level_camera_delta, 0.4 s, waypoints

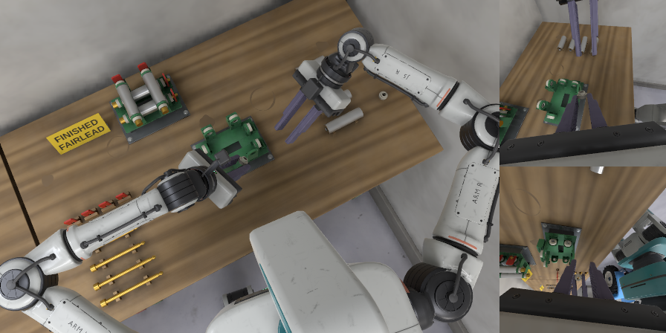R 82 955 320, -50 73 -47, 56 -15 -82, 32. L -29 972 244, 41 82 40, 72 -2 -69, 23. Base. Camera 1128, 0 97 24, 100 1 0

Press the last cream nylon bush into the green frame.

R591534549521491484500 L496503497484471503478 B500500500
